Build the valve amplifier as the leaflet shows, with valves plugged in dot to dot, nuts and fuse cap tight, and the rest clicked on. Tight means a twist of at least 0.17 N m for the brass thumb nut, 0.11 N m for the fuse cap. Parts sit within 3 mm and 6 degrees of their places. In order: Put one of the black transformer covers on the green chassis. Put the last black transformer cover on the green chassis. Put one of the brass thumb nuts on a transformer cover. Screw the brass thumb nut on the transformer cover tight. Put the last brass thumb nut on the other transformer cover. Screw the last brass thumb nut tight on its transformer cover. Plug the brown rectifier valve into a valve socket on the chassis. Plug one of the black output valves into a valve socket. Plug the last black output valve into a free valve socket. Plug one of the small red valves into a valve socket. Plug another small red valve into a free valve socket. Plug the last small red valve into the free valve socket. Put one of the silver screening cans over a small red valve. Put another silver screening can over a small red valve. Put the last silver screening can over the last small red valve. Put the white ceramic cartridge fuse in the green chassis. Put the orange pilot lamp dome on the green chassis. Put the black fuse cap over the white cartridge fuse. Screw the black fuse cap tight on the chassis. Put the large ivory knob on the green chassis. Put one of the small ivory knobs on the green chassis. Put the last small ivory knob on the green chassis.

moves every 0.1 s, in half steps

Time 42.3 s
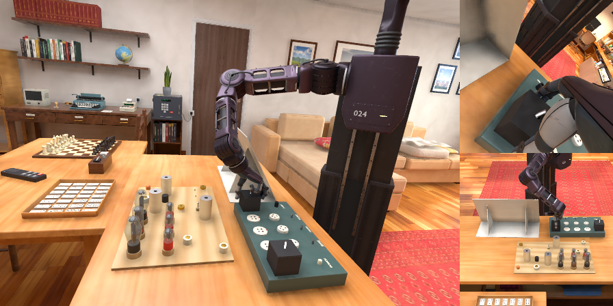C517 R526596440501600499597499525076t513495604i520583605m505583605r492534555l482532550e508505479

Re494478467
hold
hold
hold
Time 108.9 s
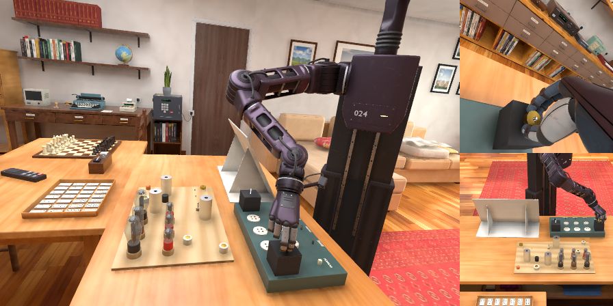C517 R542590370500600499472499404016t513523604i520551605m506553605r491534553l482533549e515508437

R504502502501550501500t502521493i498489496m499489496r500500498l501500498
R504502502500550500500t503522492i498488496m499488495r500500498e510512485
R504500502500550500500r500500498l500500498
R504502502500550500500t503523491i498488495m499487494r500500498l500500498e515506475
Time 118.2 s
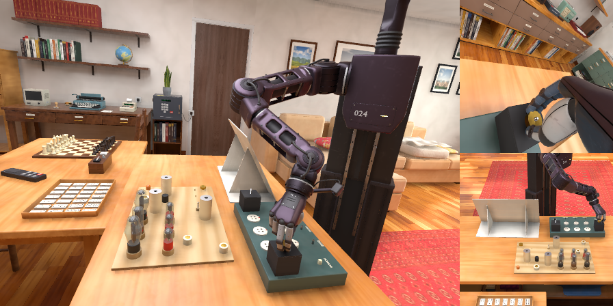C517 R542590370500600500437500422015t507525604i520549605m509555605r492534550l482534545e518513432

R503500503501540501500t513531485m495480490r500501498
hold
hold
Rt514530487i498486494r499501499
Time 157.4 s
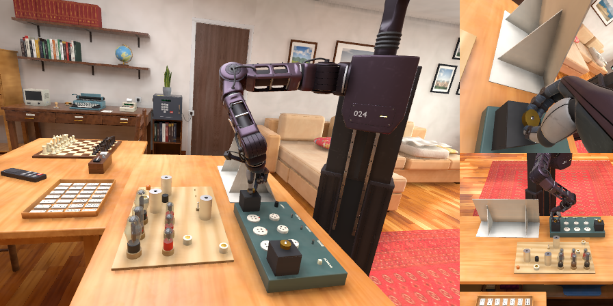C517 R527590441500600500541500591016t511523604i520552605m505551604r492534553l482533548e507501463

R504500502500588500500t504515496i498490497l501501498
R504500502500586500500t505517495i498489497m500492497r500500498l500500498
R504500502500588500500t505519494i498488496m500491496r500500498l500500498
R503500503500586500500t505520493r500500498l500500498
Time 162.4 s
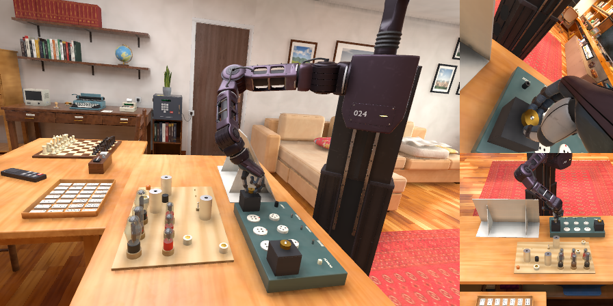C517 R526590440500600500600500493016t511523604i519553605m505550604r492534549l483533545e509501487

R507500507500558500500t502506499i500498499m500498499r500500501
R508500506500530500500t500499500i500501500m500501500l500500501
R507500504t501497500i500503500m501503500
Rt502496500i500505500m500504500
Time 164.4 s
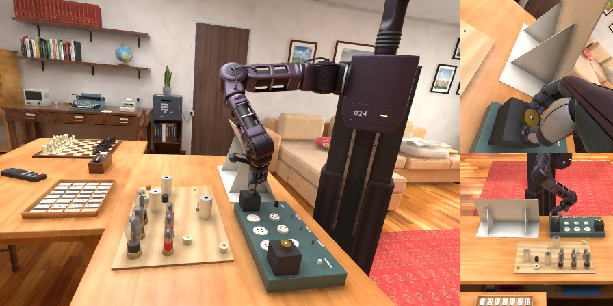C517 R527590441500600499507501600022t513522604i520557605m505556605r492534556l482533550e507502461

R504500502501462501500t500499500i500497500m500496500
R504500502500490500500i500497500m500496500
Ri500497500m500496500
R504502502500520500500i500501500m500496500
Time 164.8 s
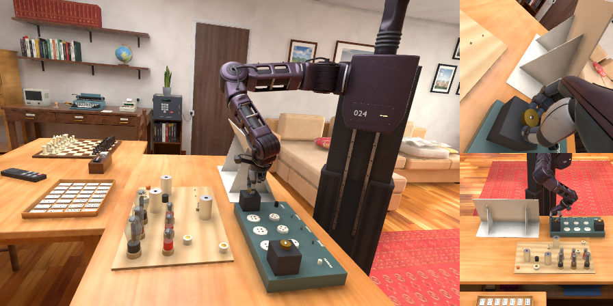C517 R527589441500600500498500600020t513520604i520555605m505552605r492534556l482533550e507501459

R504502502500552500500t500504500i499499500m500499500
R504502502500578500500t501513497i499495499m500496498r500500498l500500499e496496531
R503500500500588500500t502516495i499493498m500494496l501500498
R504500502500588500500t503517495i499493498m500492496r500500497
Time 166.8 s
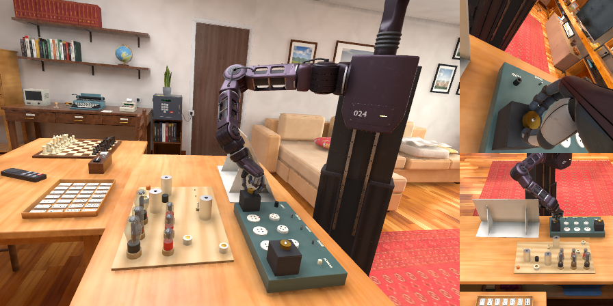C517 R527590441500600500597500476027t511518604i519558605m504557605r492533552l482533546e511501493

R504500502501434501500m501503500
R503500500501414501500l500499502
R504500499501412501500r500500501l500500501e484506419
R504502502500410500500i500501500m500501500r499500502l500500501
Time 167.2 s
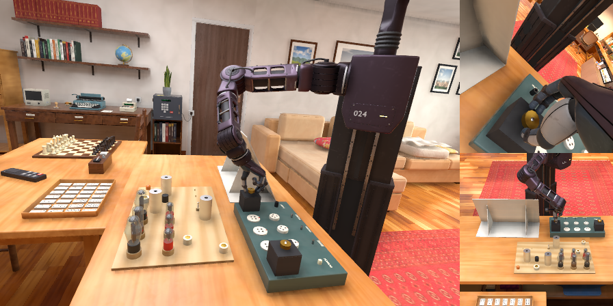C517 R527590440500600499595500533028t512518604i520559605m505559605r492533554l482533548e508502482

R504500502501410501500l500500501
R506500503501410501500l500500501
R504500502501410501500t501500500
R503500503501410501500e499498443
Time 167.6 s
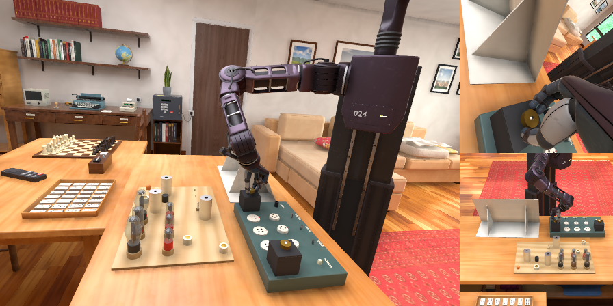C517 R527590441500600499557501582029t512518604i520560605m505560605r491533555l482533549e507503471

R504502502501412501500t501504500i500497500m500496500
R503500500500412500500e503492445
R504500502500418500500i500497500m500496500e504488449
R504500502500446500500t500498500i500497500m500496500
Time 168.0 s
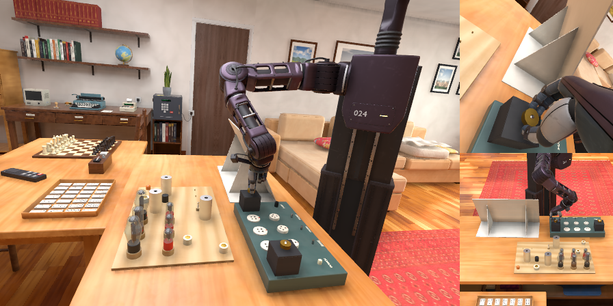C517 R527590440501600499502501600022t513522604i520556605m505556605r491533555l482533550e507501460

R504500502501478501500i500497500m500496500
Ri500499500m500496500
R504502502499506501500i500502500m500495500
R504502502499534501500m500498500
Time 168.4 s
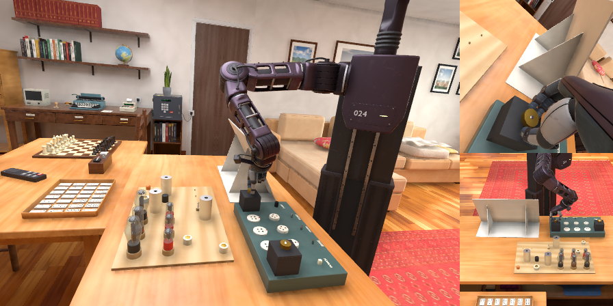C517 R527590441500600499501501600023t513519604i520556605m505551606r491533555l482533550e507501458

R504502502500566500500t500508499i500497499m500497498
R503502500500584500500t501516496i499492498m500494496r500500498l501500498
R503500500500588500500t502521493i499489497m499491495
R504500502500588500500t503519494m499490496r500500497e499502542
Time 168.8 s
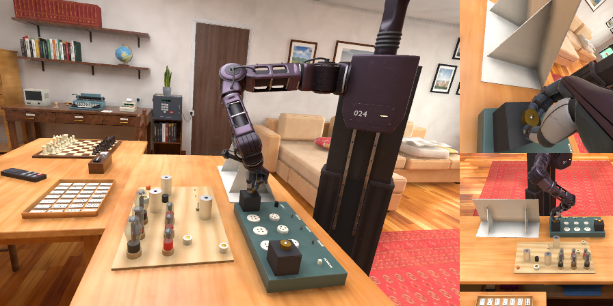C517 R527590440500600500554500584016t511523603i520553604m505551604r491533553l482533548e507502466

R504500504500588500500i499491498m500489496l501500498
R504500504500590500500t504519494m500490496r500500498
R504500504500588500500r500500498l500500498
R504500504500588500500r500500498l500500498
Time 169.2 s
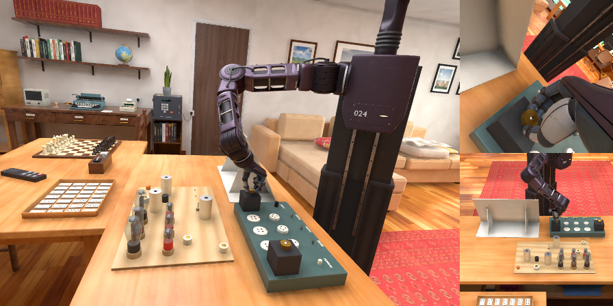C517 R527590440500600500593500538016t511523604i520552605m505550605r492533551l482533546e507502477

R504500504500588500500
R505500506500588500500r500501498l500501498
R507500507500584500500t504515496i499494498m500493497
R507500507500558500500t501505499i500498499m500498499r500500501l500500501
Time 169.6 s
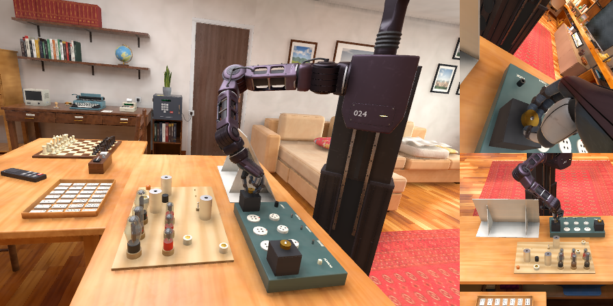C517 R527590440500600500598500480017t511522604i520552605m505550605r492534549l482534544e510501490

R505500506500530500500t500499500i500501500m500501500
Rt501497500i500503500m500503500
R507500504t501496500i500505500m500504500
hold
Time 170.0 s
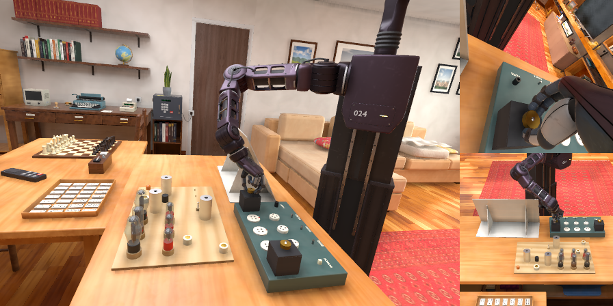C517 R527590440500600500596500473024t511518604i520556605m505554605r492533551l482533545e511501493

Rt501498500
Rt501500500m500504500r500500502l500500501
R506500500501482501500i500501501m500504500r500500503l500500502
R504500502501448501500t501501501i500502501l500500503
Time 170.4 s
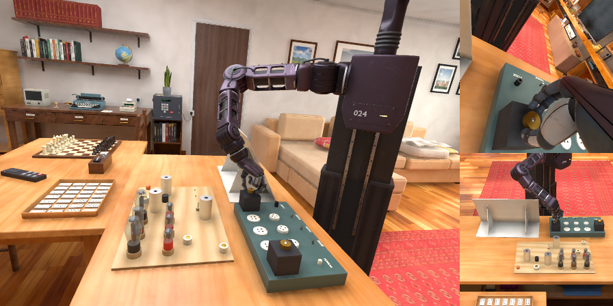C517 R527590441500600500598500481028t511518604i520559605m505559605r492533553l482533547e510501493

R504500502500422500500r500500503
R504502502500410500500e482506420
R506502500501410501500l500500501
R503500500501410501500
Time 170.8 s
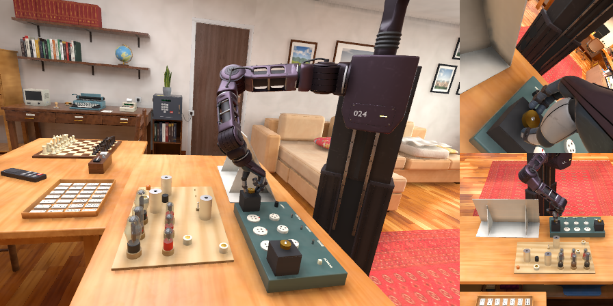C517 R527590440500600499594500533029t512518605i520560606m505559605r492533555l482533549e508502480

R504500502501410501500
R506500503500412500500l501500501
R506500503500412500500
R504500502501410501500e500500445
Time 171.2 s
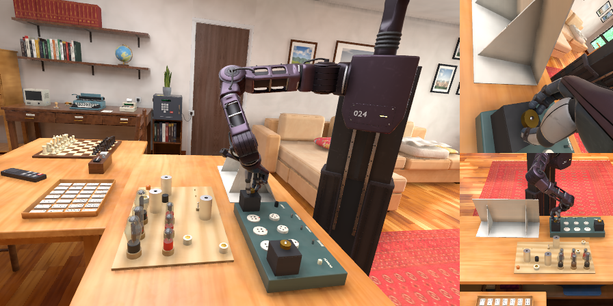C517 R527590441501600499557500582029t512518605i520560606m505559605r492533555l482533550e507503469

R504500502500410503500t501507500i500494500m500495500
R503500500500410503500e503488445
R504502502500432500500t500506500i500494500m500495500
R504500502500464500500t500500499i500494500m500495500
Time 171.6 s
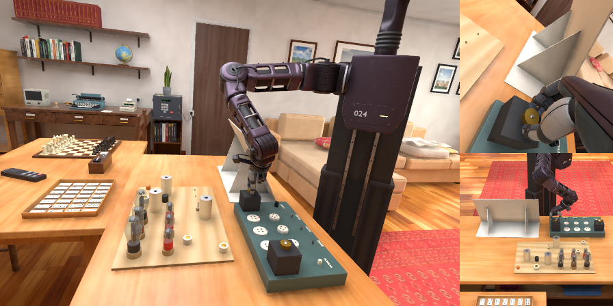C517 R527590440501600499499501600019t513523605i520555606m505554605r492533555l482533550e507501459

R504500502500490500500i500498499m500495500e500492492
Rm500495500e500492494
R503502500501518501500t500501500m500495500
R503502500501552501500t501509498i499493499m500497498
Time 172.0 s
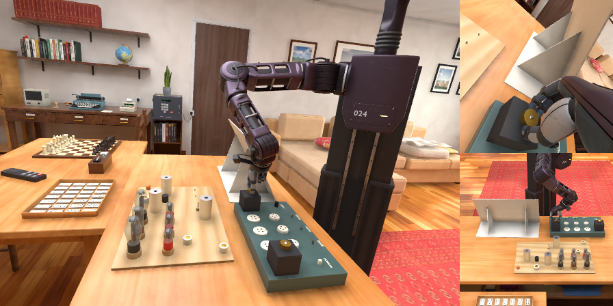C517 R527590441500600500501500600019t513521604i521554605m505551606r492533555l482533550e507501458

R503502500500578500500t502517496i498489498m500493496r500500498l500500498
R504502502499588501500t503524492i498487496m500490494
R504500502499590501500t503522492r500500497
R504500502500590500500t504523492i498487496m499489495l500500498
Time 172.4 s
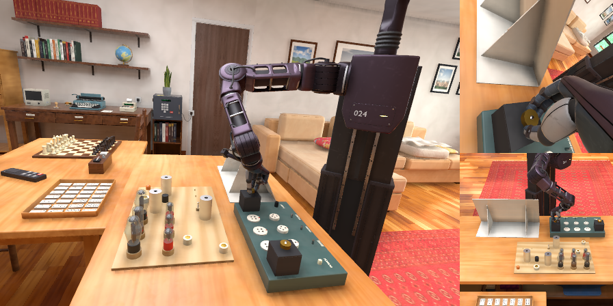C517 R527590440499600500561501580015t510523604i521552605m506550605r492533553l482533548e507502467

R503500503500588500500t505523492r500500498e500498547
R503500503500588500500t506523492r500500498l501500498
R504500504500588500500
R504500504500590500500t507523492r500500498l500501498
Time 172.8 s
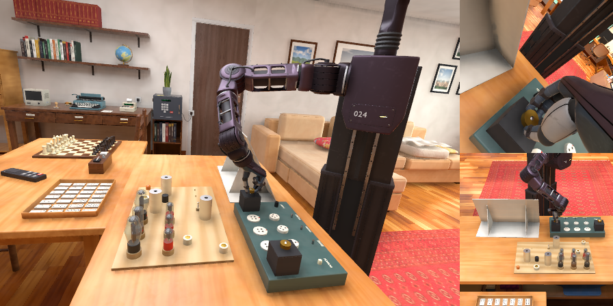C517 R527590440500600500592500538015t510523604i521551606m505550605r492533551l483533546e507501478

R504500504500590500500
R505500506500590500500
R505500506500574500500t504512497i498494498m500495498
R505500506500544500500t499500500i501500500m500500501r500500501l500499501
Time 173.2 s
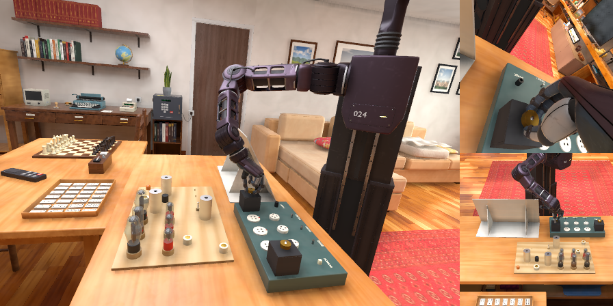C517 R527590440500600500597500477016t510522604i521551606m505550606r492533549l482534544e510501491

R507500504500518500500t500498500i500502500m500502500
Rt501496500i500504500m500504499
Rt502494500i499510500m500509499r500500501l500500501
Rt503495500i499508500r500500502l501499502
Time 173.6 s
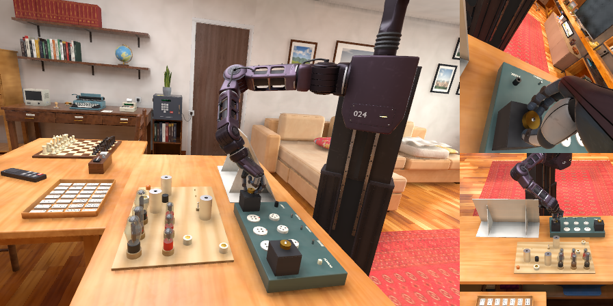C517 R527590440500600500596500473029t510517605i521558606m505557605r492533551l482533546e511501493

Rt502500500i499504499l501499502
R504500502501494501500t502502500r500500502l501499502
R504500502501466501500t501503500m501500500r500500502
R504500502500434500500l500500501
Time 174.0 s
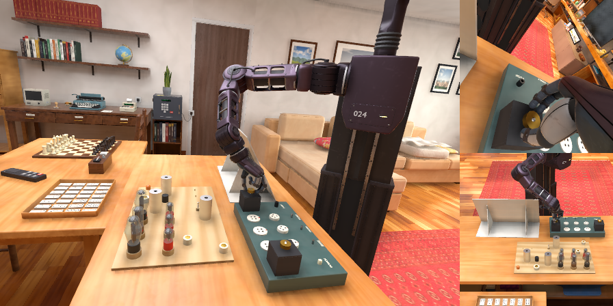C517 R527590441500600500599500488030t512518605i520560605m505560605r492533553l483532548e510501491

R504500502500416500500r500500501l500500501
R504502502500410500500r500501501
R504500502500410500500l500500501
R506500503501410501500r500501501e492504428
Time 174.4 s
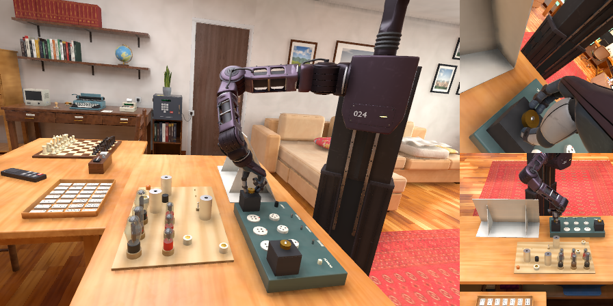C517 R527590440500600499588500547029t512519605i520560605m506560605r492534555l482532549e508503479

R506500503501410501500
R504502502501410501500l500501501
R504502502500412500500e499500443
R504500502499412501500t500505500i500496500m500495500
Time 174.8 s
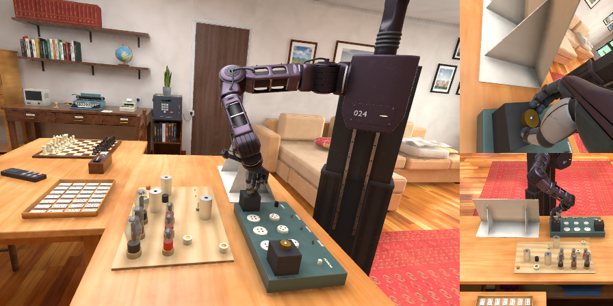C517 R527590441501600499544500590029t512519605i520560605m506560605r492534555l482533550e507503468

R504500502500412503500e501490449
R504500502501418501500t500505500i500496500m500495500e503486451
R503500500501446501500t500500499i500496500m500495500
Rt500499500i500496500m500495500
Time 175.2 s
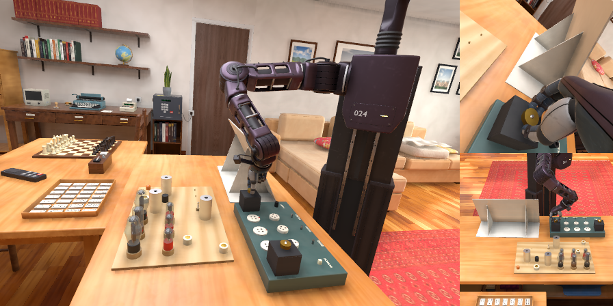C517 R527590440500600500499500600020t513522605i520556605m506554605r492534555l482533550e507501458

Ri500501500m500497500
R504502502500506500500t501509498i499497499m499497498l500500499
R503502500500534500500t501518495i499493498m499494497r500500498l500500498
R504502502500566500500i499493498
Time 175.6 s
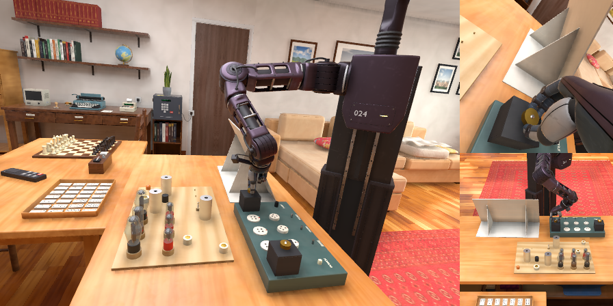C517 R527590440500600500512500599016t512524604i520554605m505552605r492534554l482533549e507501459

R504500502500584500500t502515496i499492498m500493497r500500497l501500498
R506500503500588500500t503516496m500492497l501500498e497500541
R504500504500588500500t504518494i498491497m500491496r499500498
R504500504500588500500t505521493i498491497r499500498l500500498
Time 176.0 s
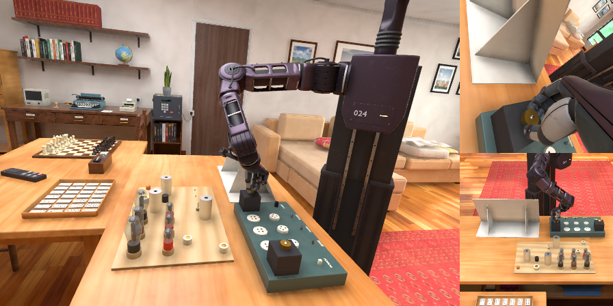C517 R527590440500600500566500575016t511524604i520553605m505551605r492534551l483533547e507501468

R504500504500588500500t505522492r500500498l500500498
R504500504500588500500r500500498
R505500506500588500500r500501498l500500498
R505500506500588500500
